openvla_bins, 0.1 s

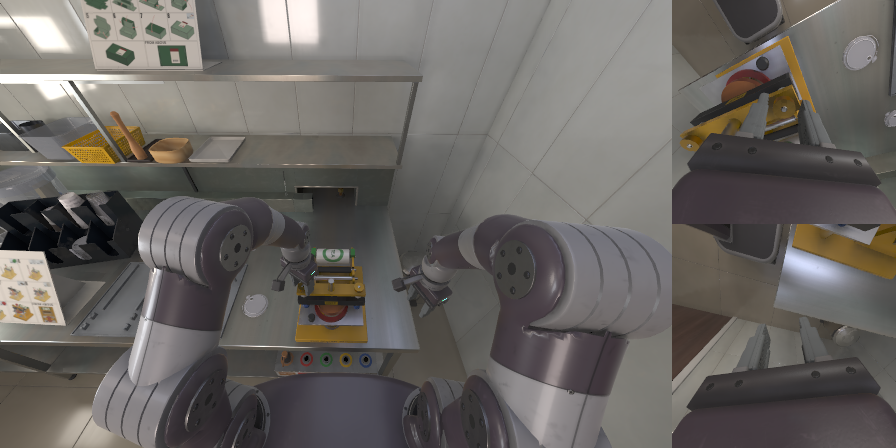R 228 221 618, 0 73 69, -41 -63 66, 43. L -100 186 677, 0 72 69, -81 -41 43, 43. Base. Camera 880, 0 -72 -69

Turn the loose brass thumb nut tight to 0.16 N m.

128 128 128 128 128 128 116 128 128 128 128 128 128 121 128 128 128
